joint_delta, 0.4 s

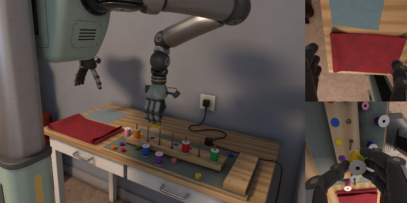R joints 87 36 -114 120 -69 -13 -9, 386 -157 154, -3 0 -100, -100 -2 3, 25, tips 0 -20 144, 23 15 146, 0 22 147, -23 16 145. L joints 102 55 -120 108 -69 0 -128, 480 319 213, 0 0 -100, 0 -100 0, 126, tips 0 76 145, 23 -74 147, 0 -74 147, -23 -74 147. Torso joints 823. Base. Camera -423 -632 501, 82 50 -28, 53 -85 3

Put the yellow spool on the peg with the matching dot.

R498522493517502490492485t500505498i500500500m500493498r500500500 L500499500499500500500500 B500500500
